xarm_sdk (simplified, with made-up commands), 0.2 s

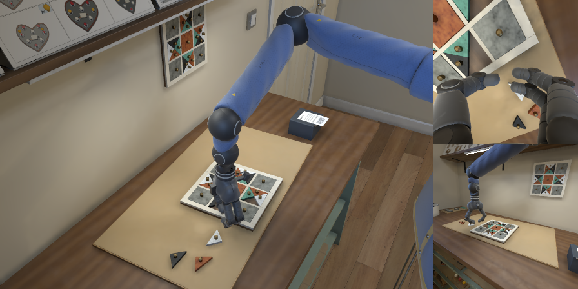R 692 -122 55, 0 -2 -100, -67 74 -1, 20, tips 0 -22 158, 15 21 160, -15 20 160. Base. Camera 444 765 1004, 24 -77 -58, -96 -29 -1
arm.set_servo_cartesian([692.3, -122.3, 55.0, -179.3, -0.9, -137.8])
arm.set_gripper_position(114)
arm.move_thumb(0.0, -22.4, 158.5)
arm.move_index(15.2, 20.5, 160.0)
arm.move_middle(-15.2, 20.4, 159.9)
base.move(0.0, 0.0, 0.0)

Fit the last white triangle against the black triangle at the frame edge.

arm.set_servo_cartesian([704.1, -73.9, 54.4, -179.7, -0.3, -138.3])
arm.move_thumb(0.0, -22.4, 159.2)
arm.move_index(15.2, 20.2, 160.0)
arm.move_middle(-15.2, 20.1, 159.9)
